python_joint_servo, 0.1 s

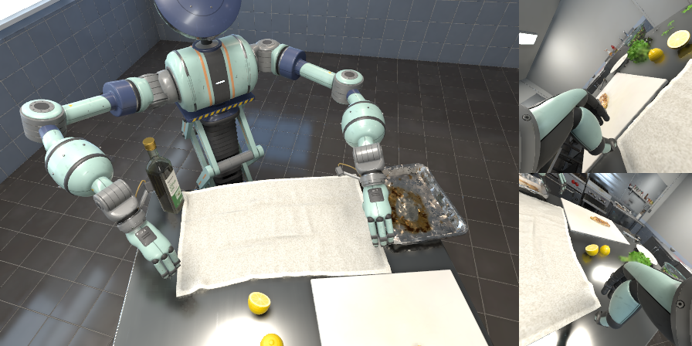R joints -50 116 42 96 100 -40 9, 593 -384 102, 0 0 -100, 95 31 0, 34, tips 15 22 124, 21 71 125, 4 71 125, -12 71 122. L joints 88 26 -90 61 69 -32 7, 805 126 95, 41 1 -91, -75 56 -33, 34, tips 15 -22 124, 21 -72 125, 4 -72 125, -12 -72 122. Torso joints 379. Camera 1081 -341 842, -62 30 -72, 48 87 -5
right.servo_j([-0.865, 2.033, 0.727, 1.678, 1.749, -0.699, 0.152])
right.gripper.move(0.034)
right.move_thumb(0.015, 0.022, 0.124)
right.move_index(0.021, 0.071, 0.125)
right.move_middle(0.004, 0.071, 0.125)
right.move_ring(-0.012, 0.071, 0.122)
left.servo_j([1.543, 0.451, -1.578, 1.061, 1.209, -0.552, 0.121])
left.gripper.move(0.034)
left.move_thumb(0.015, -0.022, 0.124)
left.move_index(0.021, -0.072, 0.125)
left.move_middle(0.004, -0.072, 0.125)
left.move_ring(-0.012, -0.072, 0.122)
torso.move(0.379)

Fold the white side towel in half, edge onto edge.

right.servo_j([-0.861, 2.047, 0.710, 1.682, 1.716, -0.688, 0.213])
right.move_ring(-0.013, 0.071, 0.122)
left.servo_j([1.543, 0.445, -1.583, 1.053, 1.206, -0.545, 0.089])
left.move_ring(-0.012, -0.072, 0.121)
